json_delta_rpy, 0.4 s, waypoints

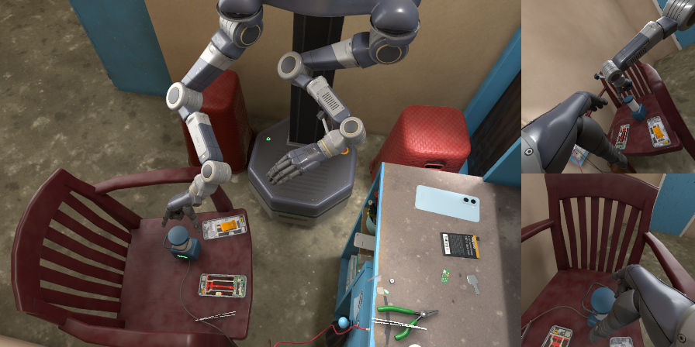R 588 -320 653, 50 2 -87, 4 -100 0, 72, tips 15 -12 123, 15 106 124, 6 44 74, -10 40 67, -21 39 60. L 399 -19 763, 28 -41 -87, -50 70 -50, 96, tips 15 12 123, 21 -106 124, 4 -106 125, -13 -107 122, -28 -104 102. Camera 978 71 1768, -49 -14 -86, -21 98 -4

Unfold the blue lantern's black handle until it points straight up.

{"right": {"position": {"x": 36.8, "y": -17.7, "z": -56.1}, "rotation": {"roll": 0.1, "pitch": 0.1, "yaw": -3.0}, "thumb": {"thumb_x": -0.2, "thumb_y": 0.3, "thumb_z": 0.1}, "index": {"index_x": 0.1, "index_y": 0.1, "index_z": 0.3}, "middle": {"middle_x": -0.1, "middle_y": -0.3, "middle_z": 0.5}, "ring": {"ring_x": -0.1, "ring_y": 0.2, "ring_z": 0.0}, "little": {"little_x": -0.4, "little_y": -0.4, "little_z": 0.6}}, "left": {"position": {"x": -0.3, "y": 0.0, "z": -0.5}}}
